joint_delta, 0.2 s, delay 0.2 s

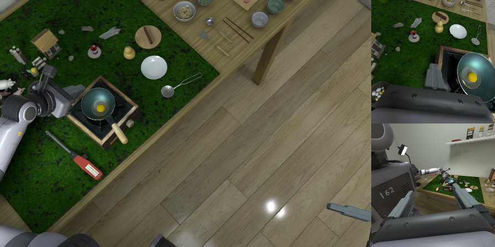R joints 55 20 -18 96 -55 89 -44, 386 -70 359, -39 92 -9, 91 39 9, 94. L joints 128 127 -121 103 -97 54 -22, 337 612 72, 69 2 -72, 2 -100 -1, 0. Torso joints 319. Camera 208 116 1058, 24 20 -95, 64 -77 0

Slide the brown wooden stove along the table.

R499500500501500500500500 L468535490637374481682500
